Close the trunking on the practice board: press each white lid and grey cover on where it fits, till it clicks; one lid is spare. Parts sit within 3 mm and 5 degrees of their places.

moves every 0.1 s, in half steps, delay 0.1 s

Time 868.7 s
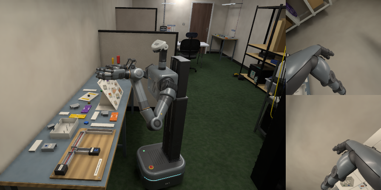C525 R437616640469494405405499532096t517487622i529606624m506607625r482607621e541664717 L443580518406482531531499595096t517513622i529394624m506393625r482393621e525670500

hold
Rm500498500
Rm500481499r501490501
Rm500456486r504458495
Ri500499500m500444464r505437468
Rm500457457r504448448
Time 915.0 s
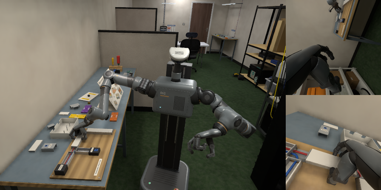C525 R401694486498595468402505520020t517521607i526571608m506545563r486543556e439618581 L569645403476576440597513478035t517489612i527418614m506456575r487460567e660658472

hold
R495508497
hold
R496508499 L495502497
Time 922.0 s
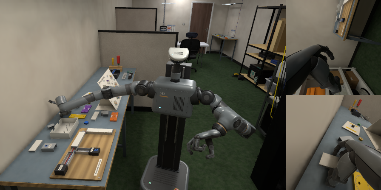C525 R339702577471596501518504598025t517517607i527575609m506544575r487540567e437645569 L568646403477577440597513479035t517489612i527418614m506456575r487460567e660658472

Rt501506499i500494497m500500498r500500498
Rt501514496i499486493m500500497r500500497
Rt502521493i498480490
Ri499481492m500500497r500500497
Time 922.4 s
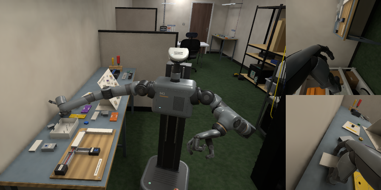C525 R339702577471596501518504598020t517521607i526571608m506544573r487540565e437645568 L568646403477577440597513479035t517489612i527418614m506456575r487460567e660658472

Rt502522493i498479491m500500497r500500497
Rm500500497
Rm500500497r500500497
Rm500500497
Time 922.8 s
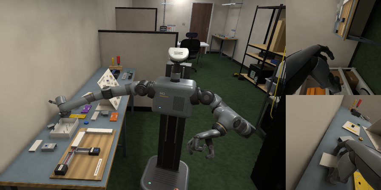C525 R339702577471596501518504598020t517521607i526571609m506544570r487540561e437645568 L568646403477577440597513479035t517489612i527418614m506456575r487460567e660658472

hold
R502498500500498500500m500500497r500501498
R501478496
R502452487502492498500m500500497r500501498
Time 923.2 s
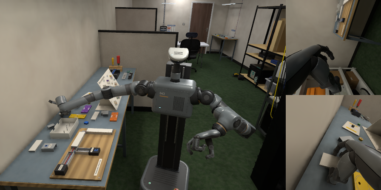C525 R339702577471596501518504598020t516521608i526571609m506544567r487541559e437645569 L568646403477577440597513479035t517489612i527418614m506456575r487460567e660658472

R507434468507478495500t504517494i499483492m500501498r500501498
R514432451511466492500t504513496i499487495m500501498r500501498
R515442432510454490500t503510497i499490496m500501498e504456536
R511454423510446488500t503513496i499488495m500501499r500501499e504462526
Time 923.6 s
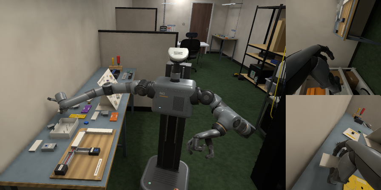C525 R341690571474597502503499600020t516521608i526571609m506545564r486542556e438638576 L568646403477577440597512479035t517489612i527418614m506456575r487460567e660658472

R511462421512442486500t503514496i499486495e505472517
R511466423510442486500t502512497i499488496e502474514
R519472424508442488500t502510497i499490496e503476518
R527476420506442489500
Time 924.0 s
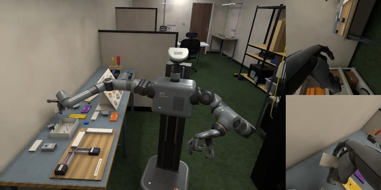C525 R344681554482598501461492592021t517521608i526571609m506545563r486543556e439631581 L568646403477577440597512479035t517489612i527418614m506456575r487460567e660658472

R533480419506442487500r500500501
R535486419506442487500
R538488416504442487500
R542492417502442487500t502512497i499489496m500500501
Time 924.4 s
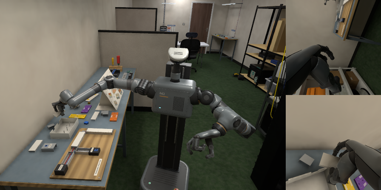C525 R351676536490599500425492566021t517521607i526571609m506546563r486543556e440629584 L568646403477577440597512479035t517489612i527418614m506456575r487460567e660658472

R546494417500442488500t502510497i499490496e501496506
R546494417500442488500t502512497i499489496
R548496416498442488500t503514496i499487495
R552498416498442486500t503517495i499484493
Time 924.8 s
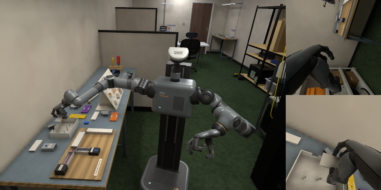C525 R361674518498600500404498527021t517521607i526571609m506546563r486543556e441628585 L568646403477577440597512479035t517489612i527418614m506456575r487460567e660657472

R553498418496442487500t503519494i498482492
R555500419494442489500t503521492i498480490e495496493
R557502421494442489500t504523492i499479490
R560504423494442487500
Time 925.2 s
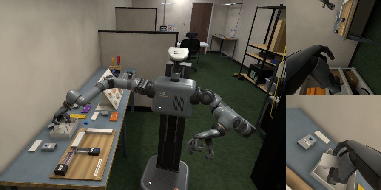C525 R373673500506600499402506483020t516521608i526571609m506546563r486543556e440628584 L568646403477577440597512479035t517489612i527418614m506456575r487460567e660657472

R560506425492442487500
R563512428490442488500
R569516431488442488500e493500485
R572518435488442488500e493500481
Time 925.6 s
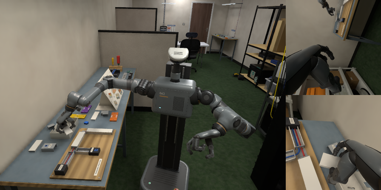C525 R387675483514599498419511442020t517521608i526571609m506546563r486543556e439628581 L568646403477577440597512479035t517489612i527418614m506456575r487460567e660658472

R577524440488442488500
R577528442486444488500
R572536447486450488500
R563538454486456490500
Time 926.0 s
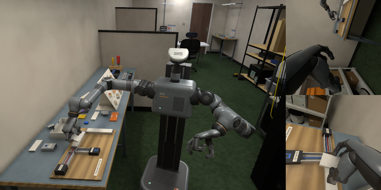C525 R403679470522597498452509413020t517521608i526571609m506546563r486543556e437630576 L568646403477577440597512479035t517489612i527418614m506456575r487460567e660658472

R547540467490468492500
R529536481495480493500
R513520492t504520493i499481491
R504506499t504515495i499485494m500500499r500500499
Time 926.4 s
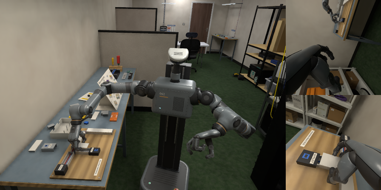C525 R414687462528596497475505403020t517521608i526571609m506546563r486543556e436637571 L568646403477577440597512479035t517489612i527418614m506456575r487460567e660658472

R500500502498500500500t503510497i499489496m500500498
Ri499490496m500500499
hold
R500502498e500494498 Le501492506
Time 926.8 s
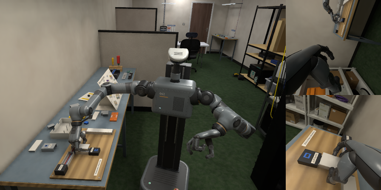C525 R414688462528596497477503403021t518521608i526571609m506546562r486543556e436638571 L568646403477577440597513479035t517489612i527418614m506456575r487460567e660658472

R503508493496498501500
R503512491492496503500
R503514495494496503500
R501508496496498501500
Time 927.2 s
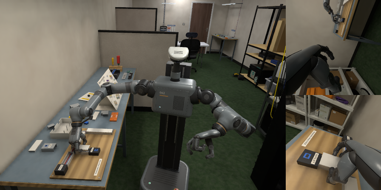C525 R415690461527596494478501402021t518521608i526571609m506546562r486543556e437638571 L568646403477577440597512479035t517489612i527418614m506456575r487460567e660657473

hold
R500502500
hold
hold
hold
